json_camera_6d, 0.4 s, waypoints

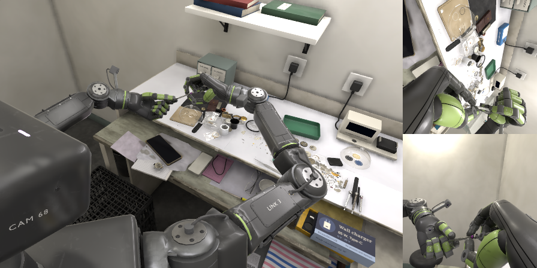R -51 -127 783, -88 35 31, -40 -91 -9, 0, tips 17 37 107, 20 52 108, 6 44 68, -10 42 60, -22 40 55. L -94 -111 786, 97 -10 -21, -23 -37 -90, 0, tips 15 -38 124, 16 -54 126, 6 -44 68, -10 -41 61, -21 -40 55. Camera 1544, 7 -74 -67
{"right": {"position": [-0.051, -0.127, 0.783], "rotation": [-0.252, 0.204, -0.946, -0.397, -0.913, -0.091], "gripper": 0.000, "thumb": [0.017, 0.037, 0.107], "index": [0.020, 0.052, 0.108], "middle": [0.006, 0.044, 0.068], "ring": [-0.010, 0.042, 0.060], "little": [-0.022, 0.040, 0.055]}, "left": {"position": [-0.094, -0.111, 0.786], "rotation": [-0.014, -0.925, 0.379, -0.233, -0.365, -0.901], "gripper": 0.000, "thumb": [0.015, -0.038, 0.124], "index": [0.016, -0.054, 0.126], "middle": [0.006, -0.044, 0.068], "ring": [-0.010, -0.041, 0.061], "little": [-0.021, -0.040, 0.055]}}

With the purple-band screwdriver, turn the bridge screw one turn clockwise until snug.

{"right": {"position": [-0.051, -0.126, 0.783], "rotation": [-0.251, 0.205, -0.946, -0.397, -0.913, -0.092], "gripper": 0.000, "thumb": [0.018, 0.040, 0.105], "index": [0.020, 0.049, 0.106], "middle": [0.006, 0.044, 0.068], "ring": [-0.010, 0.042, 0.060], "little": [-0.022, 0.040, 0.054]}, "left": {"position": [-0.094, -0.111, 0.786], "rotation": [-0.014, -0.925, 0.379, -0.233, -0.365, -0.901], "gripper": 0.005, "thumb": [0.015, -0.032, 0.124], "index": [0.015, -0.062, 0.126], "middle": [0.006, -0.044, 0.070], "ring": [-0.010, -0.041, 0.063], "little": [-0.021, -0.040, 0.057]}}
